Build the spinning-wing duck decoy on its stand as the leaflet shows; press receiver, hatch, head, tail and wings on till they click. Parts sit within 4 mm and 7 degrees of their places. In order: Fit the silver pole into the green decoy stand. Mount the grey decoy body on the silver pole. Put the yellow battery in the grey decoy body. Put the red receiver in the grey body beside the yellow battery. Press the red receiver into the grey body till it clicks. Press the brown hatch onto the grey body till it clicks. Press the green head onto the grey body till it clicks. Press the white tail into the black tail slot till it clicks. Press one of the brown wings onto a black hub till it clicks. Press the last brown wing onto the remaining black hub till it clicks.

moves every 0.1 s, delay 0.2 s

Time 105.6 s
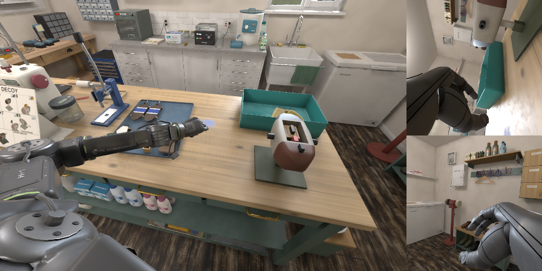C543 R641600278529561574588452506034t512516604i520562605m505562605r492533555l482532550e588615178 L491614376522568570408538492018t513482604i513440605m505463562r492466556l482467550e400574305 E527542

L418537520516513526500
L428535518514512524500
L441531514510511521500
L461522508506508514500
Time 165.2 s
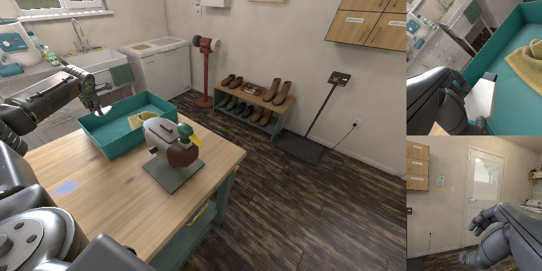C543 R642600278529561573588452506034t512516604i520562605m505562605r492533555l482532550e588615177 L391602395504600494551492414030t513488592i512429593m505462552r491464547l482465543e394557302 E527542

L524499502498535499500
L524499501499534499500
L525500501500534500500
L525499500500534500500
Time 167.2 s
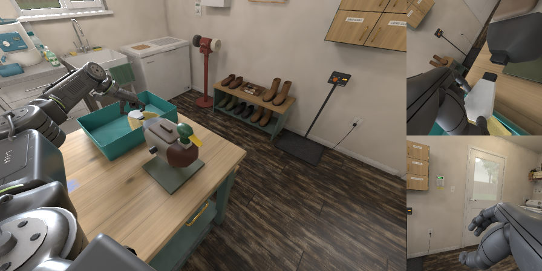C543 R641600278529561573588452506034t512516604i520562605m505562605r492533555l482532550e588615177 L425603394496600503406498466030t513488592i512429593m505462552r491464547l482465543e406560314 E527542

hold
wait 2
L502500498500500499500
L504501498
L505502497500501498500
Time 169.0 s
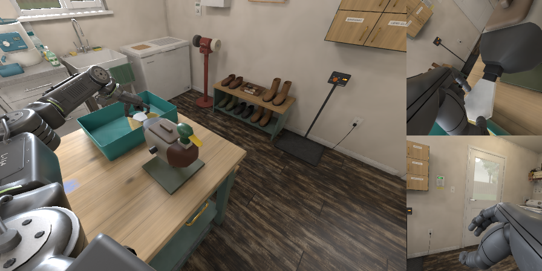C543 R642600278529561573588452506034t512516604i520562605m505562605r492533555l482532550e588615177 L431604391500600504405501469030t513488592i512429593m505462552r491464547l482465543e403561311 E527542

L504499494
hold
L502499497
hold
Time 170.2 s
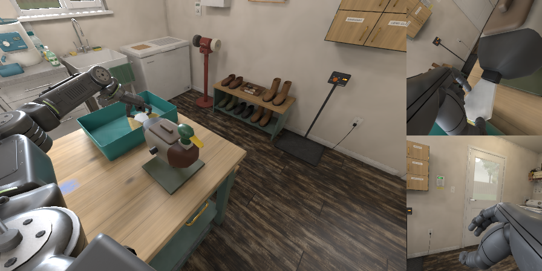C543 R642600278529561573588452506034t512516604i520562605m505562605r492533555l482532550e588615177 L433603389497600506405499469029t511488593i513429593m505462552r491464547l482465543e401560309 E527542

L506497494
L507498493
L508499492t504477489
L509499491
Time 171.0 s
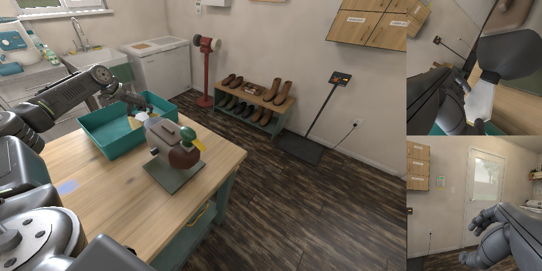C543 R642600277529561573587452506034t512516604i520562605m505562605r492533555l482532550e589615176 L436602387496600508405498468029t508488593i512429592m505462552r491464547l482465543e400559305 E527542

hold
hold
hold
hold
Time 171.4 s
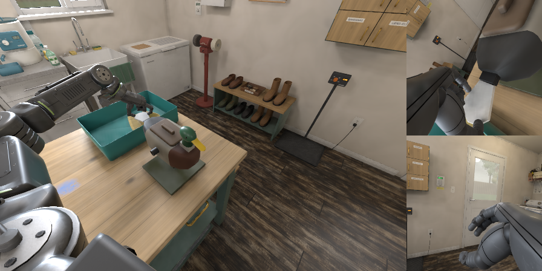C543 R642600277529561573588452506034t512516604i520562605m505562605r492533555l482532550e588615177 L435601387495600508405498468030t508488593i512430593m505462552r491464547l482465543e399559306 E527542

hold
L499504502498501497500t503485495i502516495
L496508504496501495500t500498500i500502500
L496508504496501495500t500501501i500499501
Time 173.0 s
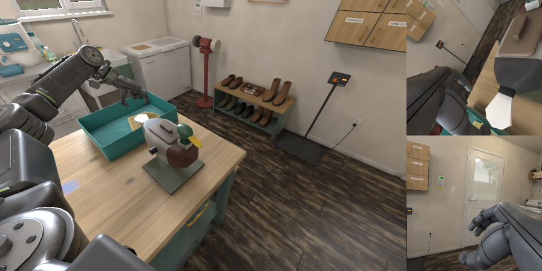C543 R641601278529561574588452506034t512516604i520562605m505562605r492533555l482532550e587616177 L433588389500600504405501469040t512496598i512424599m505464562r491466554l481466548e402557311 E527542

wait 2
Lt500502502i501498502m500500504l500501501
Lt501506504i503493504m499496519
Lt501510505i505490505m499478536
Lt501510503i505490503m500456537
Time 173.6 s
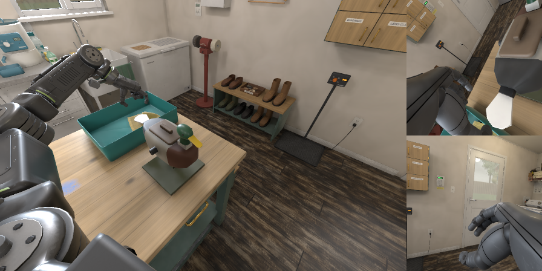C543 R642601278529561574588452506034t512516604i520562605m505562605r492533555l482532550e587616177 L433588389500600504405501469044t513499600i513421601m505464568r491466555l482467550e403557311 E527542

Lt501507501i505495501m501453523
Lt499504500i503498500
Lt499502500m501484500
hold
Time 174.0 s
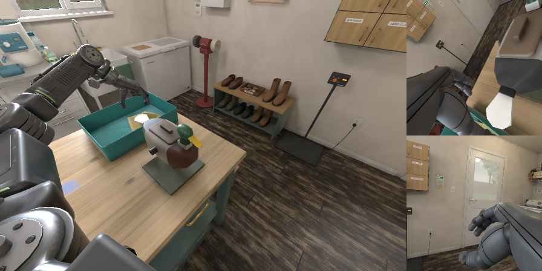C543 R642601278529561574588452506034t512516604i520562605m505562605r492533555l482532550e587616177 L433588389500600504405501469081t514510603i519412604m505417606r491466555l482467550e403557311 E527542

Lm500497500
B497501502
B487503507
B473506515
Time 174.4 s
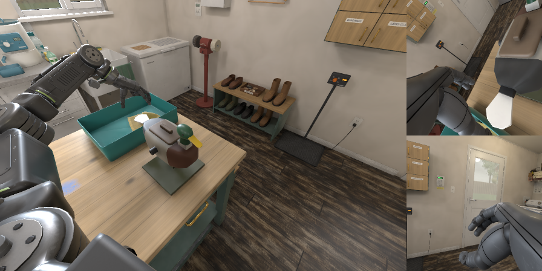C543 R641601277529561573588452506034t512516604i520562605m505562605r492533555l482532550e587616177 L433588389500600504405501469081t513511603i520411604m505410605r491466555l482467550e402557311 E527542

B460509522
B449511528
B441512532
B438512534
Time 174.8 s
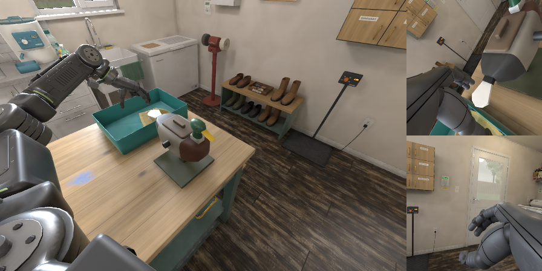C543 R641601276529561574588452506034t512516604i520562605m505562605r492533555l482532550e586616175 L432587388500600504405501469081t513511603i520411604m505410605r491466555l482467550e401557309 E527542

B439512533
B443511531
B450510527
B461508521
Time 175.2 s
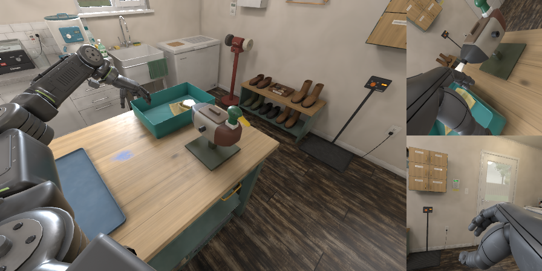C543 R642601278529561574587452506034t512516604i520562605m505562605r492533555l482532550e588616178 L433588389500600504405501469081t513511603i520411604m505410605r491466555l482467550e403557311 E527542

B474505514
B488503508
B494503510
B490507523
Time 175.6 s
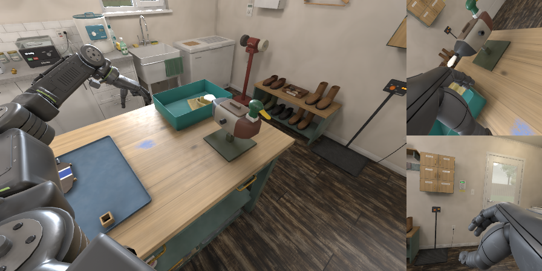C543 R642601278529561574587452505034t512516604i520562605m505562605r492533555l482532550e589616179 L434587390500600504405501469081t513511603i520411604m505410605r491466555l482467550e404557313 E527542

B481511541
B474516555
B469518564
B468519567
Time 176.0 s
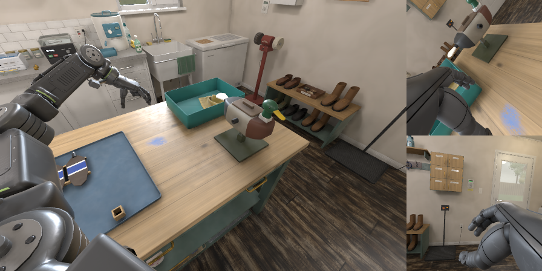C543 R641602277528562573588452506034t512516604i520562605m505562605r492533555l482532550e585615175 L432587388499600504405500469081t513511603i520411604m505410605r491466555l482467550e400557309 E527542

B469517564
B474515554
B481511540
B490506523
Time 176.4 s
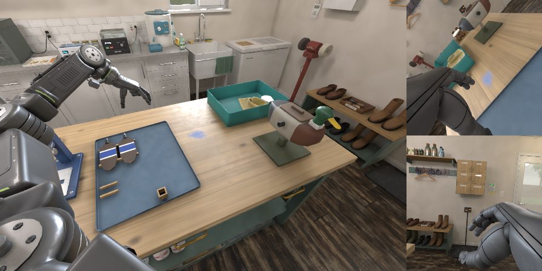C543 R642601278529561573587452506034t512516604i520562605m505562605r492533555l482532550e588616177 L434588389500600504405501469081t513511603i520411604m505410605r491466555l482467550e404557311 E527542

hold
hold
hold
hold
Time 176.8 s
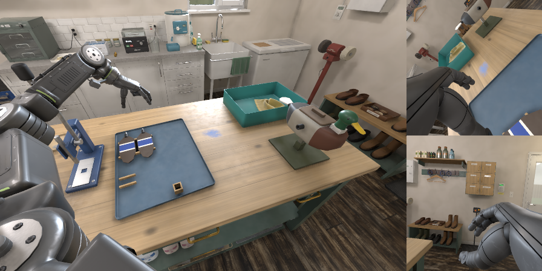C543 R642601278529561574588452506034t512516604i520562605m505562605r492533555l482532550e588616178 L434587389500600504405501469081t513511603i520411604m505410605r491466555l482467550e403557311 E527542

hold
hold
hold
hold
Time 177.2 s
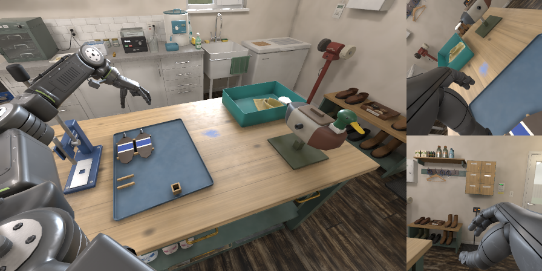C543 R642601277529561574588452506034t512516604i520562605m505562605r492533555l482532550e587616177 L433588389500600504405501469081t513511603i520411604m505410605r491466555l482467550e403557311 E527542

hold
hold
hold
hold
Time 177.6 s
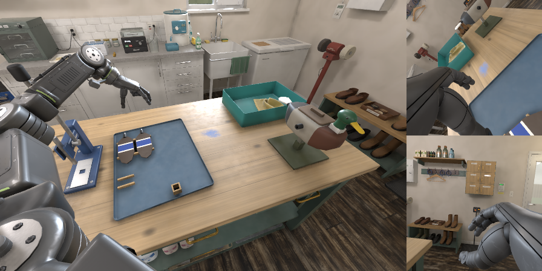C543 R641601278529561573588452506034t512516604i520562605m505562605r492533555l482532550e587616177 L433588389500600504405501469081t513511603i520411604m505410605r491466555l482467550e402557311 E527542

hold
hold
hold
hold
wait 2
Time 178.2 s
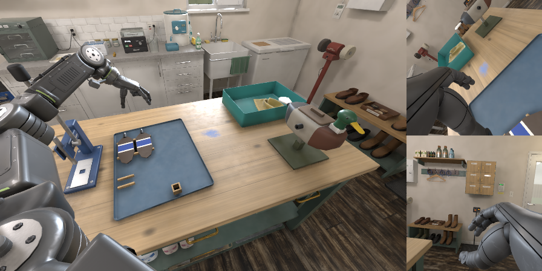C543 R642601278529561574588452506034t512516604i520562605m505562605r492533555l482532550e587616177 L433588389500600504405501469081t513511603i520411604m505410605r491466555l482467550e403557311 E527542

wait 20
L500522506507497504500t500497501i500503501m500503500
L500546513513494507500
L496567516514493509500t500498501i500502501
L491575515511494508500
L484578511507497506500
L479577508
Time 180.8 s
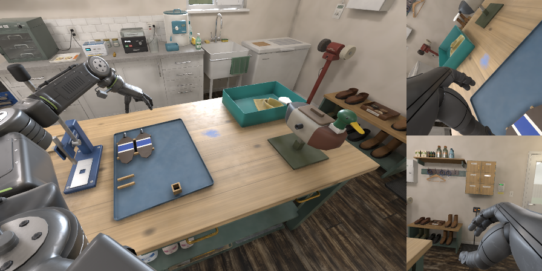C543 R642601278529561574588452506034t512516604i520562605m505562605r492533555l482532550e587616177 L432601394493599514407498464081t513508604i520413605m505413605r491466555l482467550e401561309 E527542

L477570503503499500500
L478558500502499497500
L484539498502499497500
hold
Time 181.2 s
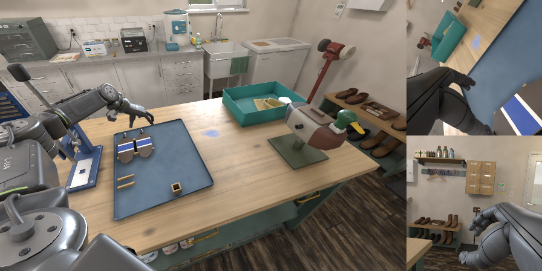C543 R642601278529561573588452506034t512516604i520562605m505562605r492533555l482532550e587616177 L427624396490598518407497462081t513508604i520413605m505413605r491466555l482467550e403567310 E527542

hold
hold
hold
hold
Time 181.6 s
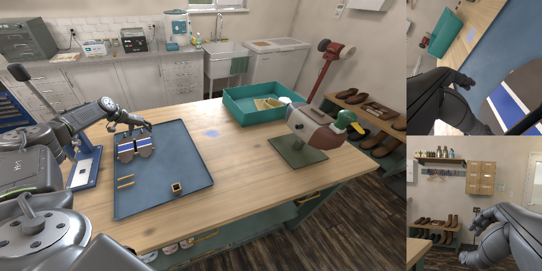C543 R642601278529561574588452506034t512516604i520562605m505562605r492533555l482532550e587616177 L424631396492598519408500462081t513508604i520413605m505413605r491466555l482467550e404570310 E527542

L506515503500500499500
L511530506e520515514
L512537506
L509532505
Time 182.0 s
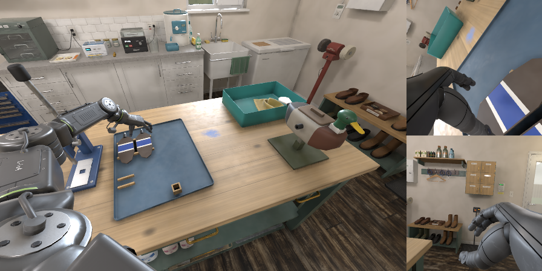C543 R642601278529561574588452506034t512516604i520562605m505562605r492533555l482532550e587616178 L425635397493598519408500462081t513508604i520413605m505413605r491466555l482467550e406572312 E527542

L508521504
L509511503
L511504503
L512501503
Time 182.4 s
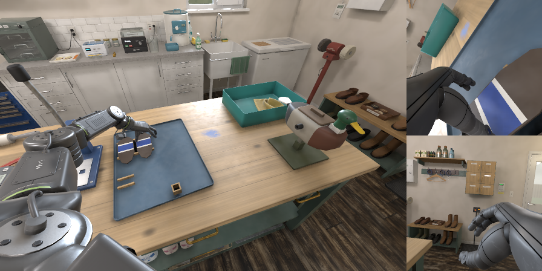C543 R641601277529561573588452506034t512516604i520562605m505562605r492533555l482532550e587616177 L427644399493598519408501462081t512509604i520413605m505413605r491466555l482467550e411576314 E527542

L508497502t501497501
L502494500
L494495497t501496501
L488498494t501497501
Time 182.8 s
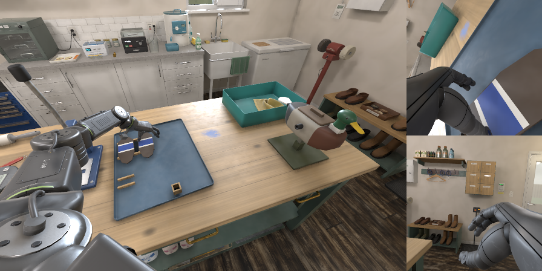C543 R641601278529561573588452506034t512516604i520562605m505562605r492533555l482532550e587616177 L430643400492598519408500462081t512509604i520413605m505413605r491466555l482467550e412576315 E527542

L489504494t501500500
L493509495t500501500
L497509497
hold
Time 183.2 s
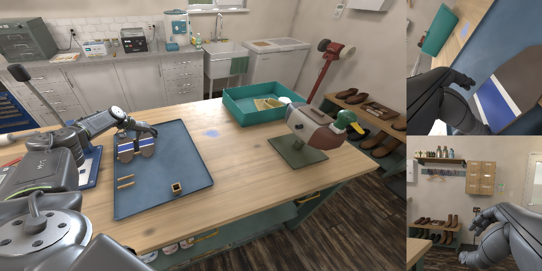C543 R642601278529561574588452506034t512516604i520562605m505562605r492533555l482532550e587616177 L427644399493598519408501462081t513507604i520413605m505413605r491466555l482467550e411576315 E527542

L500502499
hold
hold
hold
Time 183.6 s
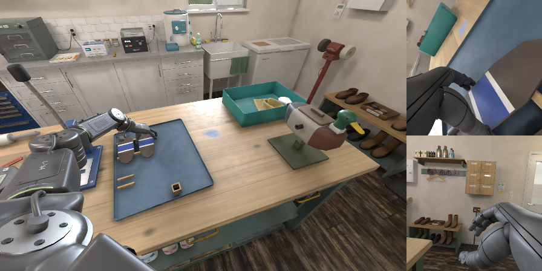C543 R641601278529561573588452506034t512516604i520562605m505562605r492533555l482532550e587616177 L427646398493598519408500462081t513508604i520413605m505413605r491466555l482467550e412577315 E527542

L499499498500502500500t500495500i500504500m500505500
L499499498500504500500
L499499498501504500500t500495500i500504500m500505500
Lt500496500i500504500m500505500
Lt499500500i500505500m500501500
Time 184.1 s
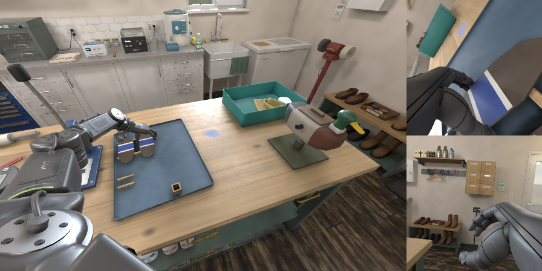C543 R641601278529561573588452506034t512516604i520562605m505562605r492533555l482532550e587616177 L427646398493598519407501464073t513503604i520418605m505417605r491466555l482467550e412578315 E527542

L500498498500501500500t500498500i501500500
Lt500486501i500503501m500505500r500500499l501500499
Lt501474501i500508502m500511500r500500497l501500498
Lt501469499i499514501m500515499
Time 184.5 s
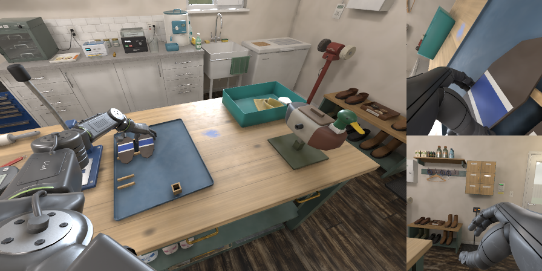C543 R641601278529561574588452506034t512516604i520562605m505562605r492533555l482532550e587616177 L427646398494598520406501466071t513502604i520419605m505418605r491466555l482467550e412578315 E527542

Lt501472499i499515501l501500498
Lt501472498i499516501m500516499r500500498l501500498
Li499515501r500500498
Lt502471498i499514501r500500498l500500498
hold
Lr500500498l500500498
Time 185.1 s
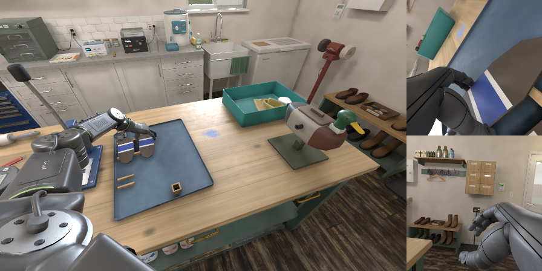C543 R641601278529561574588452506034t512516604i520562605m505562605r492533555l482532550e587616177 L427646398494598520406501466068t513500605i520420606m506419605r492466550l482467545e412578315 E527542

Rt500497501i500504502m500502501r500500501
Rt500489501i499513502m500509501r500498510l501499504
Rt500480500i498521500m499518501r498511535l501501522 Lr500499498l500499499
Rt501478498i498521498m498523500r496534545l497521539
Rt501483498i498514497m498519499r497555535l493551533
Rr499542515l493553515
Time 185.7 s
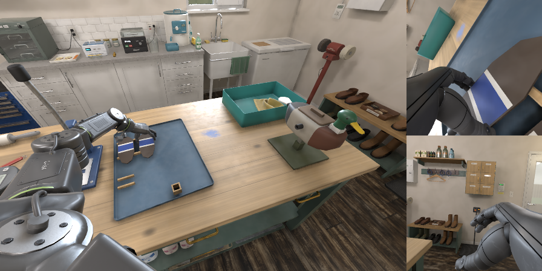C543 R641601278529561574588452506069t512499605i519583606m504579607r490541589l483533573e587616177 L427646398494598520406501466068t513500605i520420606m506419605r492465548l482466544e412578315 E527542

Rr501526501l496533498
Rr501511498l500513495
R497499501500498499500t500507501i500499500m500498500r501501498l501496502 L500497499
R479496515499489493500t500512501i500494500m500492500r500492499l501491503 L500488499
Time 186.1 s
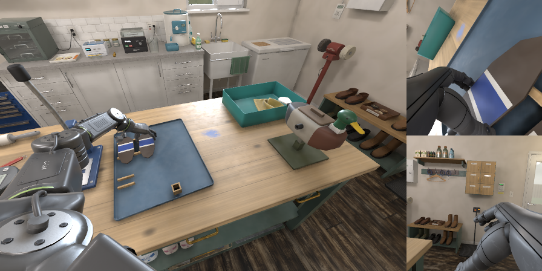C543 R641601278529561574588452506081t513489603i517585605m503589605r489587603l476582589e587616177 L427646398494598520406501466068t513500605i520420606m506419605r492465548l482466543e412578315 E527542

R458493531498478487500t499515501i500491500m500488500r500489500l500489503 L501475499
R441490544497470481500t499513500m500488500r500488500l500488501e518489502 L504461497499499499500
R431488549498466478500t500512500i500492499m500488500r500488500l500491499e524487507 L511453494497498497500
R426487549499465477500t500513500i500491500m500488500r500489500 L529453487492497493500
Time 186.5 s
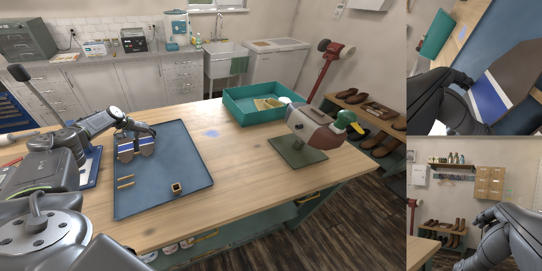C543 R632600285523560577580443521060t512504605i517576606m503578605r489577602l477570593e589615177 L427640398494598520406501466068t513500605i520420606m506419605r492465548l482466543e410575314 E527542

R424486547500466476500t500512500i500490500m500488500r500488500l500499499 L547459479488495489500
R422485545501467475500t500506500i500489500m500488500r500490500l500497500 L562465474484494486500e491485495
R421484542501468474500t500503500i500493500m500495500r500495500 L570471470483494485500
R419484539502469473500t500502500i500494500m500495500r500497500 L574475468482494484500
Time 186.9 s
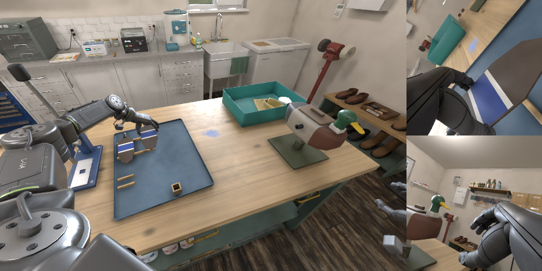C543 R609595301510557581552427545034t512518605i517565606m503564605r490562602l477564592e596612183 L439627393502600510408505461068t513500605i520420606m506419605r492465548l482466543e405569311 E527542

R417483536502470472500t500504499i500497499m500499499 L575477466483495485500
R416482532503472471500t501515497i500492498m500495499 L575478466483495485500
R414481529503473470500t500504499i500497499m500499499 L575480465483496486500
R413480525503473469500t501512497i500493499m500496499e523479562 L576481465483496486500e510501508
